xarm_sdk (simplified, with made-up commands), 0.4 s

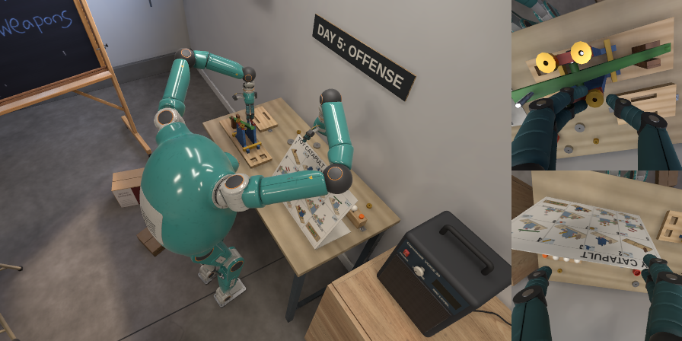R 453 -239 339, 0 0 -100, 0 100 0, 126, tips 0 -75 146, 12 74 147, -12 74 147. L 490 269 180, -4 -3 -100, 49 87 -5, 26, tips 0 22 145, 12 -21 146, -12 -21 146. Base. Camera -309 -760 1204, 42 51 -75, 77 -64 -1
right.set_servo_cartesian([453.1, -238.9, 338.9, 179.8, -0.2, -180.0])
right.set_gripper_position(850)
right.move_thumb(0.0, -74.9, 145.6)
right.move_index(11.5, 73.7, 146.7)
right.move_middle(-11.5, 73.7, 146.7)
left.set_servo_cartesian([490.1, 269.4, 180.0, -177.3, -1.0, 150.4])
left.set_gripper_position(172)
left.move_thumb(0.0, 22.0, 145.0)
left.move_index(11.5, -20.5, 146.4)
left.move_middle(-11.5, -20.7, 146.5)
base.move(0.0, 0.0, 0.0)

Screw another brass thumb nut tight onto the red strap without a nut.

right.set_servo_cartesian([453.2, -239.1, 338.7, 179.8, -0.2, -180.0])
right.move_middle(-11.5, 73.6, 146.8)
left.set_servo_cartesian([488.5, 269.9, 180.6, -178.6, -1.1, 203.9])
left.move_thumb(0.0, 22.1, 145.0)
left.move_index(11.5, -20.0, 146.3)
left.move_middle(-11.5, -20.6, 146.4)
base.move(0.0, 0.1, 0.0)
